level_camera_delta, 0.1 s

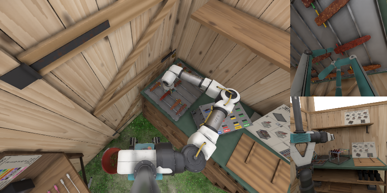R 206 989 504, 18 97 18, -95 12 28, 52, tips 0 -27 200, -38 -22 122, -22 13 200. Base. Camera 1034, 0 91 41, 100 0 0

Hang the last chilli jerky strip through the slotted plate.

R500504499500500500501t500501500i500500500m500500500 B500500500
